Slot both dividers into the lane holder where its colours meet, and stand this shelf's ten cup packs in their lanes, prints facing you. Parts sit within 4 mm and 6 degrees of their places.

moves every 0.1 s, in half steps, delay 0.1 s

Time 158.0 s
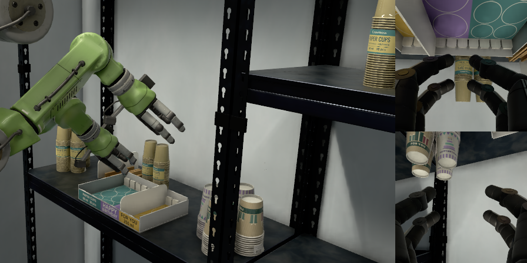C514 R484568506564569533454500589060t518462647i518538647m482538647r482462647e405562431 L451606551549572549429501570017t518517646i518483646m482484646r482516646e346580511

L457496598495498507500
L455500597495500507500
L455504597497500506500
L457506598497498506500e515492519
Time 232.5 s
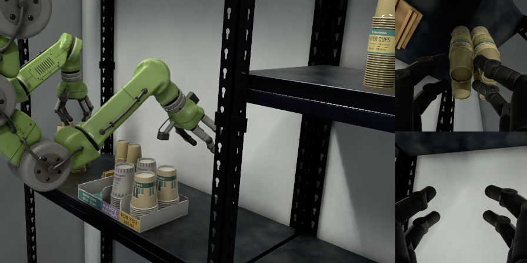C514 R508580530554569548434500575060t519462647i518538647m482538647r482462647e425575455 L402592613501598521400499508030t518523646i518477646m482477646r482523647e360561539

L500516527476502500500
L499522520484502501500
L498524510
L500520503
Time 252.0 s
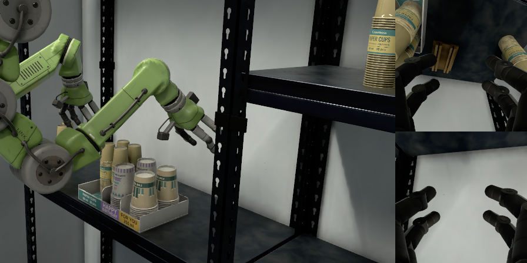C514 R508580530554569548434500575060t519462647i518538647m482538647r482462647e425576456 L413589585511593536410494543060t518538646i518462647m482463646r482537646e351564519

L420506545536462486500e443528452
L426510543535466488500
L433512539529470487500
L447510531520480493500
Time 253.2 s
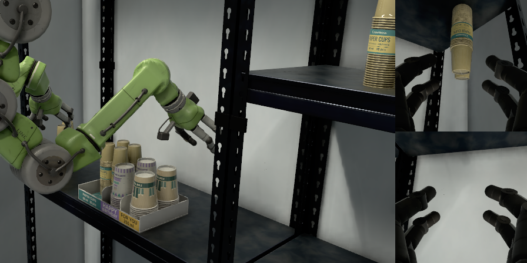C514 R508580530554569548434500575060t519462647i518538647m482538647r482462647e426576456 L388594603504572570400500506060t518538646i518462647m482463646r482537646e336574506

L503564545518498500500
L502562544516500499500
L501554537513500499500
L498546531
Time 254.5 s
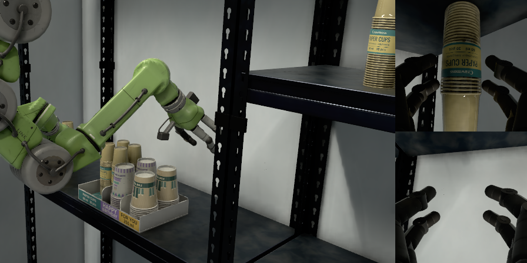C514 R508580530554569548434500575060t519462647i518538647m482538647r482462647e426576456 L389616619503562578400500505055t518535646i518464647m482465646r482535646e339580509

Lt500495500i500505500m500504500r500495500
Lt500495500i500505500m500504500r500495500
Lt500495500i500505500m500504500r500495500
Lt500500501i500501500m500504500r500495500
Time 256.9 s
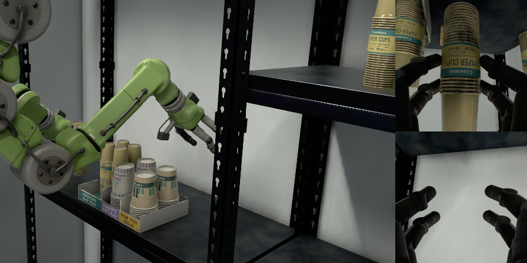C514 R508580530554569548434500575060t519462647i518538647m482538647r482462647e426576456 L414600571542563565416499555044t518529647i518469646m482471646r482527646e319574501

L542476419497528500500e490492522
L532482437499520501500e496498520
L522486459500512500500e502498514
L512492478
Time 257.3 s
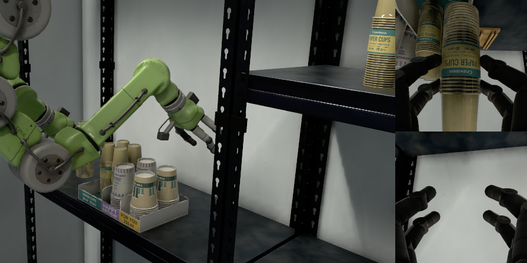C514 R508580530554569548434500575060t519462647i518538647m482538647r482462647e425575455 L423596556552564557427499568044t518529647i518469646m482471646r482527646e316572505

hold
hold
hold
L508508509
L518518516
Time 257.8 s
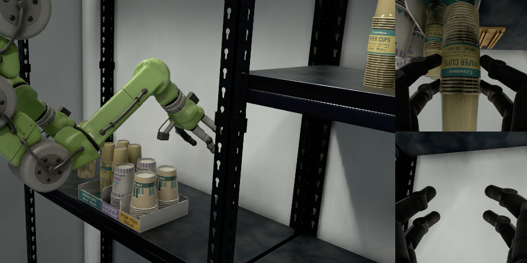C514 R508580530554569548434500575060t519462647i518538647m482538647r482462647e425575455 L424596554553564556428499569044t518529647i518469646m482471646r482527646e316572507

L520524519
L518528516
L509530510
L503528506
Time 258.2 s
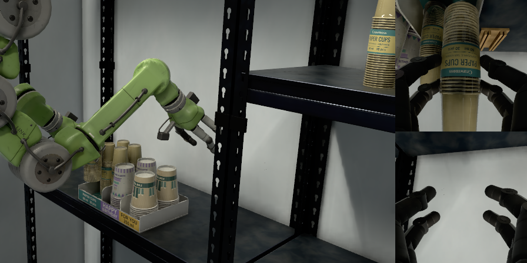C514 R508580530554569548434500575060t519462647i518538647m482538647r482462647e425575455 L428601558553564556428499569044t518529647i518469646m482471646r482527646e321574506

L499526501
L497524500
L499522499
L499520499
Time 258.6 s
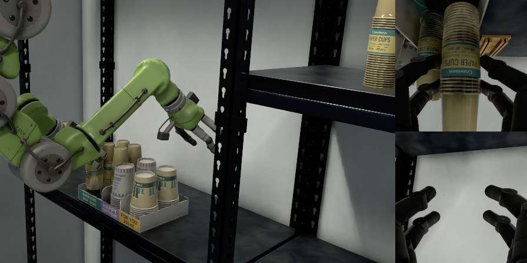C514 R508580530554569548434500575060t519462647i518538647m482538647r482462647e425575455 L428607559553564556428499569044t518529647i518469646m482471646r482527646e321575506

L499524499
L497528497
L497526497
L497522497
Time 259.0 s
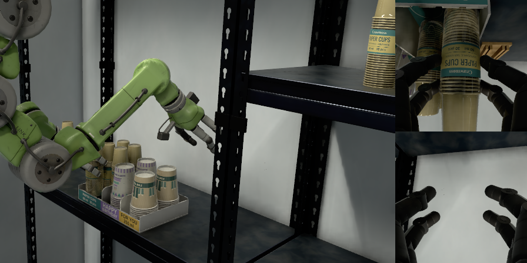C514 R508580530554569548434500575060t519462647i518538647m482538647r482462647e425575455 L428613559553564556428499569044t518529647i518469646m482471646r482527646e320576506

L499512499
hold
hold
Lt500498500i500504500m500503500r500497500
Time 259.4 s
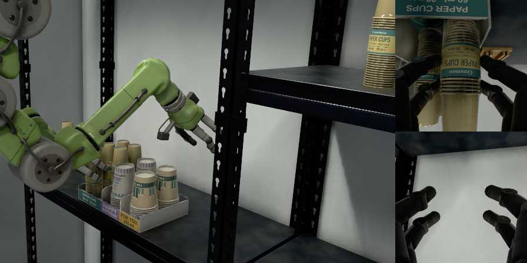C514 R508580530554569548434500575060t519462647i518538647m482538647r482462647e425575455 L428615559553564556428499569044t518529647i518469646m482471646r482527646e320576506

Lt500501500i500501500m500500501r500499500
Li500499500m500499500r500501500
Lt500502500i500498500m500498500r500502500
Lt500502500i500498500r500502500
Lt500503500i500497500m500497500r500503500
Lt500506500i500494500m500493500r500508500
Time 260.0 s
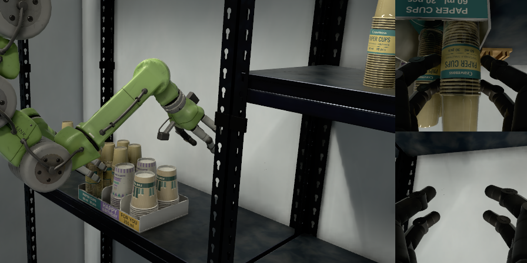C514 R508580530554569548434500575060t519462647i518538647m482538647r482462647e425575455 L428616559553564556428499569049t518532647i518467646m482469647r482530646e320576506

Li500496500
Lt500504500i500497500
hold
hold
hold
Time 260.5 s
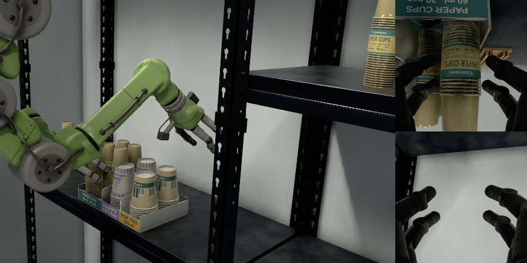C514 R508580530554569548434500575060t519462647i518538647m482538647r482462647e425575455 L428615559553564556428499569059t518538647i518462646m482463647r482537646e320576506

L486486488
L476472476
L469464469
L465458467t500497500i500503500m500503500r500497500
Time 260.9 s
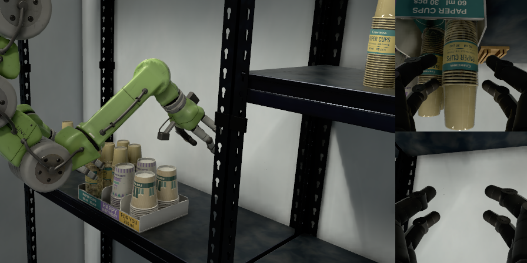C514 R508580530554569548434500575060t519462647i518538647m482538647r482462647e425575455 L424611555553564556428499569060t518538647i518462646m482463647r482537646e315574506

L457448479497494500500t500491500i500508500m500509500r500492500
L449440500496488501500t500498500i500502500m500502500r500498500
L443434527490476504500t500495499i500508499m500508499r500492499e495492486
Re501504501 L439434552484464506500t500497500i500502500m500503500r500498500e524496476
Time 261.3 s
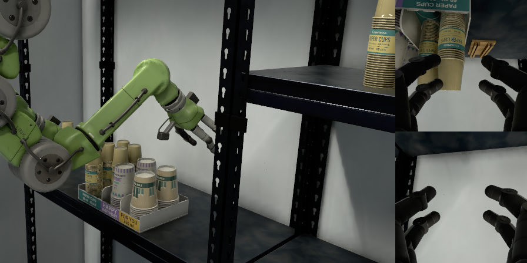C514 R508580530554569548434500575060t519462647i518538647m482538647r482462647e425575455 L413598554547567558422501562049t518533647i518468646m482468647r482532646e309571505

L445444574483460508500t500495500i500505500m500505500r500495500
L451456590483462508500t500496500i500504500m500503500r500496500
L458470600485464508500i500505499m500505499r500495499
L462478607485466508500t500498500i500501500m500502500r500499500
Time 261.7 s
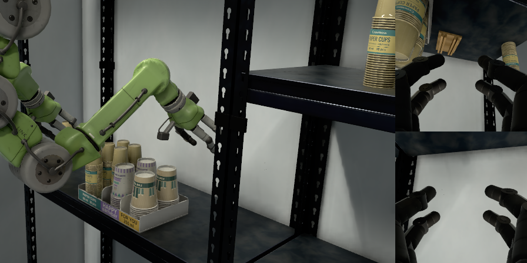C514 R508580530554569548434500575060t519462647i518538647m482538647r482462647e425576456 L402589572528576559408504539038t518527646i518473646m482473646r482526646e323571501

L466486612487468506500t500498500i500502500m500503500r500498500
L467492613487468506500t500495499i500506499m500506499r500494499
L469496612487470506500t500500501i500500501m500499500r500500501
L469498612488472505500t500501501r500502501
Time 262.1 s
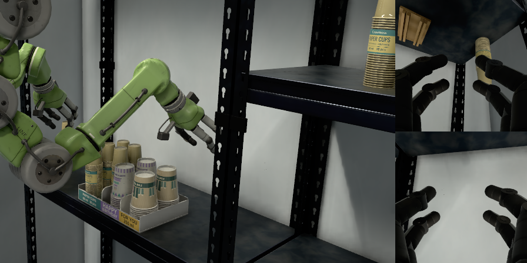C514 R508580530554569548434500575060t519462647i518538647m482538647r482462647e425576456 L396588593514582555402503520031t518524646i518477646m482478646r482523646e337571507

L470500608491474505500
L472500598491476505500i500499500
L478500577t500501499
L485500552499494501500
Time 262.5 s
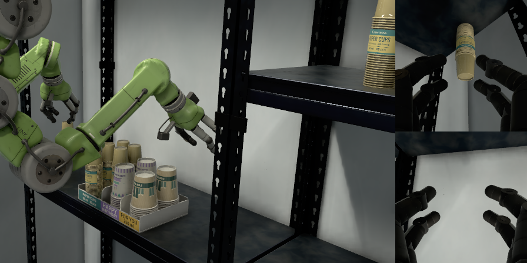C514 R508580530554569548434500575060t519462647i518538647m482538647r482462647e425576455 L390588614502587550400500502035t518525647i518474647m482474646r482526647e350568524

L490500525
hold
hold
hold
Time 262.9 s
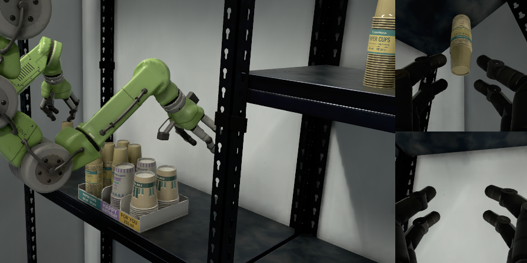C514 R508580530554569548434500575060t519462647i518538647m482538647r482462647e425576455 L389589619501587550400500501036t518526646i518474647m482474646r482526647e352567529

hold
hold
L500500506494500500500
L499502514489502499500
L499506523482504500500
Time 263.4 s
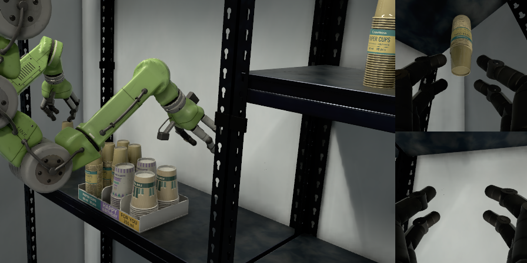C514 R508580530554569548434500575060t519462647i518538647m482538647r482462647e425576455 L389589620501589546400500502036t518526646i518474647m482474646r482526647e353566531

L498510531474504502500
L499510538470504503500
L499510538469504501500
L500510535470504500500
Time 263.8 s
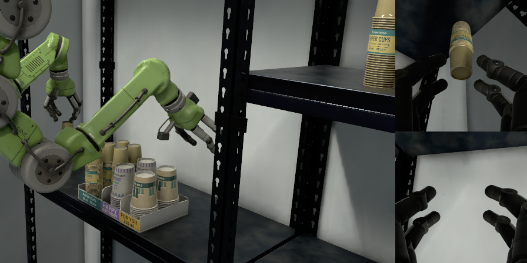C514 R508580530554569548434500575060t519462647i518538647m482538647r482462647e425576455 L389592627500596529400499504036t518526646i518474647m482474646r482526647e356561542

L498512531475504499500
L499518523483504499500
Re501502501 L498524515490502501500e506486524
L500524506e504498510
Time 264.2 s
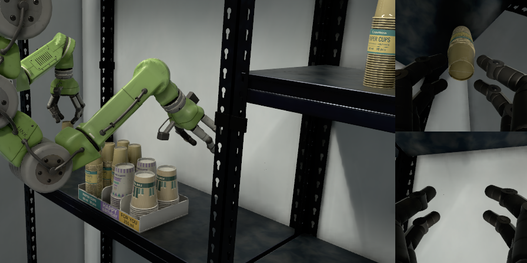C514 R508580530554569548434500575060t519462647i518538647m482538647r482462647e425576455 L389596632501599513400500507036t518526646i518474647m482474646r482526647e359553555

L500518500e501506501
L499510499e500508500
L499502499e499500499
hold
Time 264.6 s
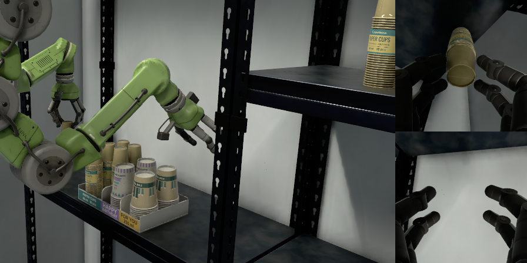C514 R508580530554569548434500575060t519462647i518538647m482538647r482462647e425576456 L389599633501599512400500507036t518526646i518474647m482474646r482526647e359554556

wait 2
Lt500498500i500503500m500502500r500497500
Lt500496500i500505500m500505500r500495500
Li500505500r500495500
Lt500496500i500505500m500505500r500495500
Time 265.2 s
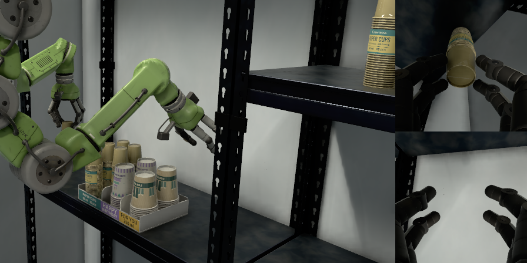C514 R508580530554569548434500575060t519462647i518538647m482538647r482462647e425576456 L389599633501599512400500507032t518524646i518476647m482476646r482524647e359553556

Lt500496500i500505500m500504500r500495500
Lt500496500i500505500m500504500r500495500
Lt500496500i500501500m500504500r500495500
Lt500501500m500505500r500500499
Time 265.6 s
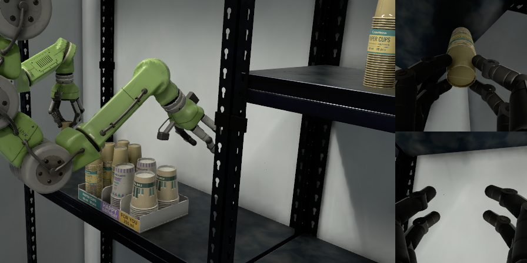C514 R508580530554569548434500575060t519462647i518538647m482538647r482462647e425576456 L389599633501599512400500507023t518520646i518481647m482481646r482519647e359553556

Lt500498499i500506498m500504499r500495498
Lt500496499i500510497m500506498r500492497
Lt500496499i500506498m500503498r500493498
hold
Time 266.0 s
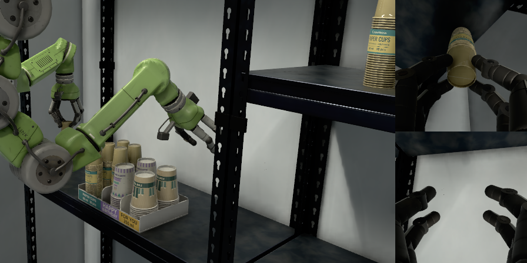C514 R508580530554569548434500575060t519462647i518538647m482538647r482462647e425576456 L389599633501599512400500507021t518519646i518483647m482483647r482518647e359553556

hold
hold
Lm500504499
L500498497
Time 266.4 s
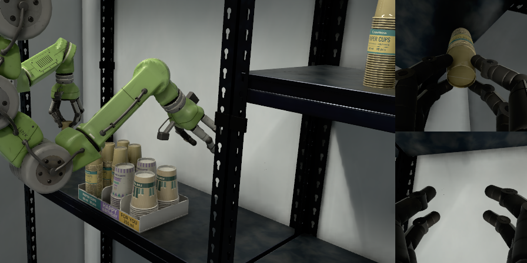C514 R508580530554569548434500575060t519462647i518538647m482538647r482462647e425576456 L389599633501599512400500507021t518519646i518482647m482483646r482517647e359553556

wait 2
Li500506498
hold
L500496497
L502488485503498497500m500505499
L506480468506496495500t500496499i500507498r500493498
L509478438510496491500
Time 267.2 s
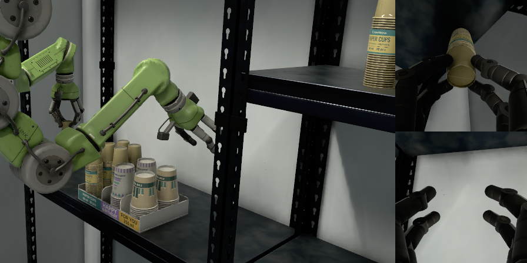C514 R508580530554569548434500575060t519462647i518538647m482538647r482462647e425576456 L390598631502599514400501506021t519519646i518482647m482483646r482517647e358555552

L513480413513496488500m500505498
L514480396516500488500
L516480392516504491500
L514482390515506492500
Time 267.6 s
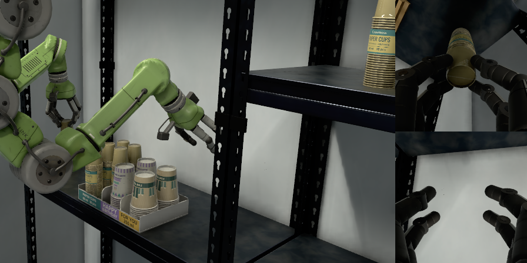C514 R508580530554569548434500575060t519462647i518538647m482538647r482462647e425576456 L392594616509597523400508505020t519519646i518482647m482483646r482517647e354561537

L514484390512506495500
L514484390510508496500
L516484392507510499500
L517486390506512500500
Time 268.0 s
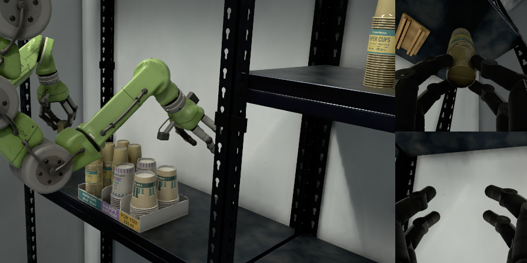C514 R508580530554569548434500575060t519462647i518538647m482538647r482462647e425576456 L396590590515593533401511512020t519519646i518482647m482483646r482517647e343566514

L518486392504514502500
L523484394501518504500
L527484395497520506500
L534484397495524507500
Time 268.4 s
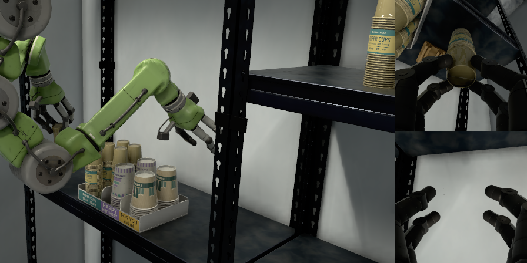C514 R508580530554569548434500575060t519462647i518538647m482538647r482462647e425576456 L400586570516592535403509522020t519519646i518482647m482483646r482517647e336566507

L542484400492526510500
L551484411489530512500
L561482424488532514500
L569484446485534513500
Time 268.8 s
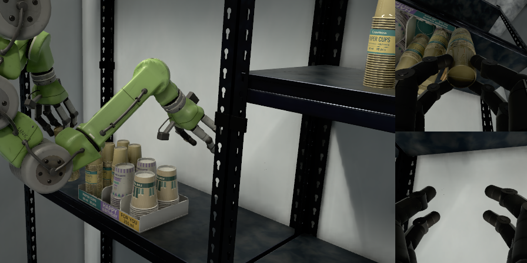C514 R508580530554569548434500575060t519462647i518538647m482538647r482462647e425576456 L408583549516595528408504539020t519519646i518482647m482483646r482517647e335561509

Re500502500 L575484470485532513500e582470523
Re500504500 L580486496485530513500e594470526
Re501504501 L579486513485528511500e595470530
L561488520488518508500
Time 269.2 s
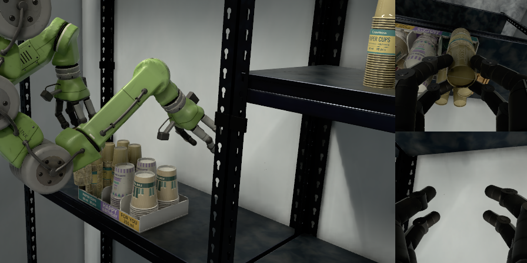C514 R508580530554569548434500575060t519462647i518538647m482538647r482462647e426576456 L426580542509599513421499561020t519519646i518482647m482483646r482517647e357552515

L541492519493510504500
L518494511
hold
L497498500
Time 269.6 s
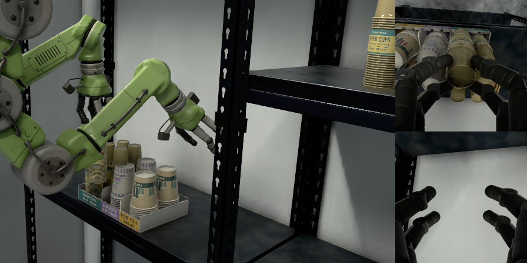C514 R508580530554569548434500575060t519462647i518538647m482538647r482462647e426576456 L434579545507599508425500566020t519518646i518482647m482483646r482517647e363549518

hold
L501502501
L508508509500498500500
L516514518
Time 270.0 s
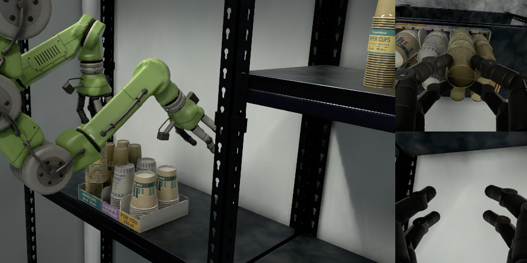C514 R508580530554569548434500575060t519462647i518538647m482538647r482462647e426576456 L434579545507599508425500566020t519518646i518482647m482483646r482517647e364550519

L519522521501498501500
L516528518501496501500
Re500502500 L509530510e507512505
L504530504e497508500
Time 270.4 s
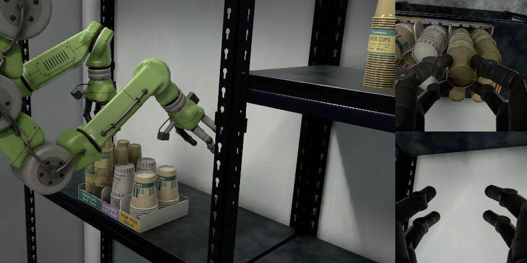C514 R508580530554569548434500575060t519462647i518538647m482538647r482462647e426577456 L438585550505599509423499564020t519518646i518482647m482483646r482517647e368553520

L500526500e496508498
L500522500e496510498
L499520499
L499522499
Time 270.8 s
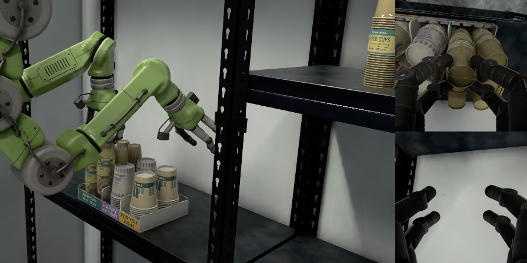C514 R508580530554569548434500575060t519462647i518538647m482538647r482462647e426577456 L439590550506599509423499564020t519518646i518482647m482483646r482517647e367554520

L499524499
L496526498
L496524498
L497522497
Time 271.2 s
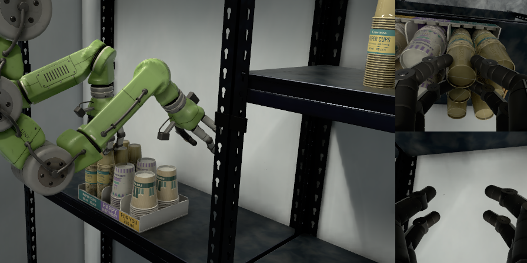C514 R508580530554569548434500575060t519462647i518538647m482538647r482462647e426577456 L439595550506599509423499564020t519518646i518482647m482483646r482517647e366557520

L499514499
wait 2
Li501505499m500503499r501495499
Lt500499500i500502500m500501500r500498500
Lt500501500i500499500m500499500r500501500
Lt500501500i500499500m500499500r500501500
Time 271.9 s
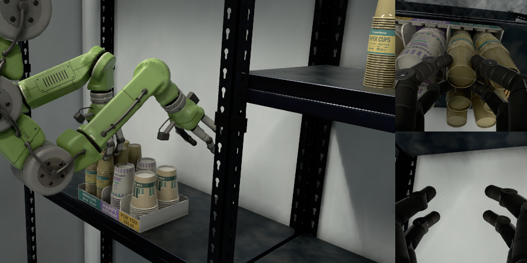C514 R508580530554569548434500575060t519462647i518538647m482538647r482462647e426577456 L439598550506599509423499564022t519520647i518481647m482482646r482518647e366559520

Lt500502500i500498500m500499500r500502500
Li500499500m500499500
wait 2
L497482500
L496468501t500502500i500498500m500498500r500502500
L484462509503504494500t500508500i500491500m500491500r500508500
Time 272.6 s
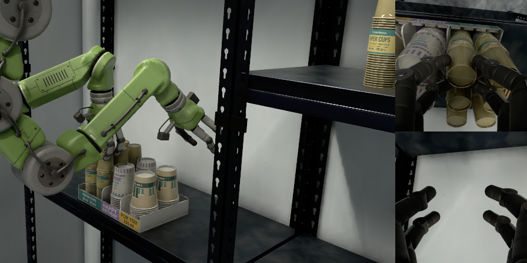C514 R508580530554569548434500575060t519462647i518538647m482538647r482462647e426577456 L439597550506599509423499564025t519521647i518480647m482481646r482520647e366559520

L471466518508508490500t500513500i500486500m500486500r500514500
L458464528515516481500t500516500i500483499m500482500r500517499
L447460537523522474500t500514500i500485499m500484500r500516499
L441458539527524470500i500490500m500489500
